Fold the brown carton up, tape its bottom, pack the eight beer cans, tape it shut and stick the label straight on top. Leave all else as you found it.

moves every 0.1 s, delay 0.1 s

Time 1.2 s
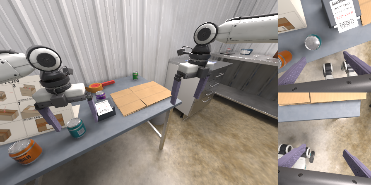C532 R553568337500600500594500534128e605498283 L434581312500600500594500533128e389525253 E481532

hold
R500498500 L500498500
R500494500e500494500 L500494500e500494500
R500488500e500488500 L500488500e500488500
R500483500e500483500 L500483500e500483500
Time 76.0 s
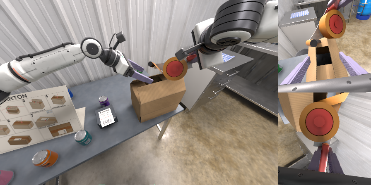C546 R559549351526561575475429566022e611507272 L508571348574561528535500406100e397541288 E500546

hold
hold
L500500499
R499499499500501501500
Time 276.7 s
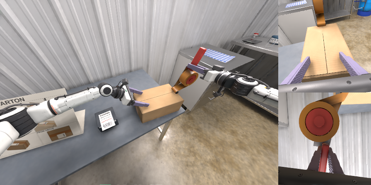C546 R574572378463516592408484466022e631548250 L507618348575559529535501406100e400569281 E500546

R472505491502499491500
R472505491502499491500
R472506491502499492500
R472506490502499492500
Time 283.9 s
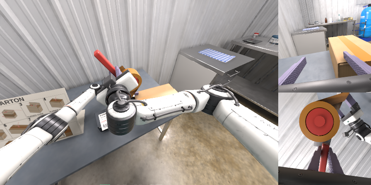C546 R471553339473516595417547469022e559557298 L490617376592522533535497406128e418582282 E500546

R500500501501500500500
hold
hold
hold
R500501503
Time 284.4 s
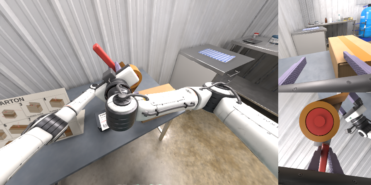C546 R471552339473515595417547469022e559557298 L490617376592522533535497406128e418582282 E500546

hold
R500501503
hold
hold
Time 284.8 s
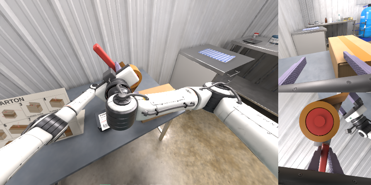C546 R471552339473515595417547469022e559557298 L490617376592522533535497406128e418582282 E500546

hold
R521498509499500504500 L498510500
R543497517497500508500 L498506500e491498498
R554497520496500509500 L498502500
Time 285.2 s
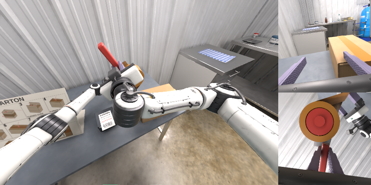C546 R479552343472516595415541468022e570558297 L490617376591523533535497406128e417582282 E500546

R551496519497500509500 L498498500
R549496518497501509500 L498494500
R550496518497501509500 L499491500
R551496518497501509500 L500490500
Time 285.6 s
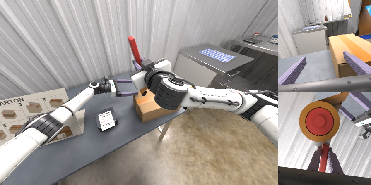C546 R501551351469517594410525465022e595559288 L489615375591526534535500406128e414581281 E500546

R551496518497501509500 L500491500
R550496518497501509500 L500491500
R550496518497501509500 L500490499
R550496518497501509500 L500490499
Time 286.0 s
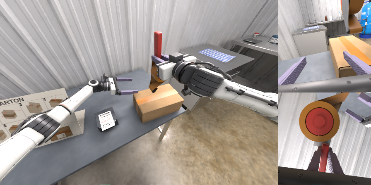C546 R523549359467518593407510465022e615556273 L489611375590526534535500406128e412580281 E500546

R548496516497502511500 L498488499
R537496507495511516500 L487475496
R525497497491522522500 L476459492
R517497491490527525500 L469452489e462481490
